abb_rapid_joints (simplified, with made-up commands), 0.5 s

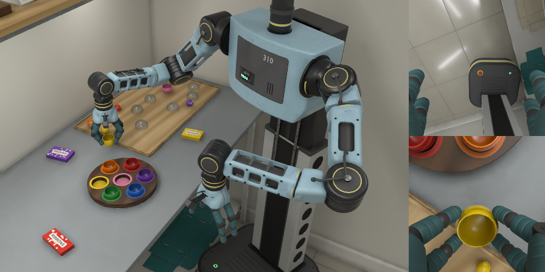R joints 1 39 6 99 39 -102 28, 404 -426 73, -1 0 -100, 89 -46 0, 32, tips 19 -24 130, 19 25 131, -19 25 131, -19 -25 130. L joints 56 45 -72 113 -114 93 -26, 411 150 135, 0 0 -100, 0 -100 0, 112, tips 19 66 131, 19 -66 131, -19 -66 131, -19 66 131. Torso joints 776. Base. Camera 986 787 1051, -52 -61 -59, -77 64 2
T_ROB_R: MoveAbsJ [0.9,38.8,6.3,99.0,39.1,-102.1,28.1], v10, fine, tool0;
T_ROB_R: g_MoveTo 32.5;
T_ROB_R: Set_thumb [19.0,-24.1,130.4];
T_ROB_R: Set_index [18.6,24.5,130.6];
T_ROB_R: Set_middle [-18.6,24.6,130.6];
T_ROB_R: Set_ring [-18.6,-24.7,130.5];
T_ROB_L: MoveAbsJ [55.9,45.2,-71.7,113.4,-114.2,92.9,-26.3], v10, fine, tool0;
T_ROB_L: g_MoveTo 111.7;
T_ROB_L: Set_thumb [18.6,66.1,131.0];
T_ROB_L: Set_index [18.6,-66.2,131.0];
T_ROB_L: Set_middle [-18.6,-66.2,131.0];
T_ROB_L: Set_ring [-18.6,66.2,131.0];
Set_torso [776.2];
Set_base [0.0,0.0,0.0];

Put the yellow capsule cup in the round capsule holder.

T_ROB_R: MoveAbsJ [23.6,26.9,-12.2,85.0,30.2,-103.2,36.1], v300, fine, tool0;
T_ROB_R: g_MoveTo 17.7;
T_ROB_R: Set_thumb [19.0,-20.3,129.7];
T_ROB_R: Set_index [18.6,17.6,128.9];
T_ROB_R: Set_middle [-18.6,18.2,128.7];
T_ROB_R: Set_ring [-18.6,-17.9,128.8];
T_ROB_L: MoveAbsJ [55.9,45.3,-71.6,113.5,-114.1,92.8,-26.3], v10, fine, tool0;
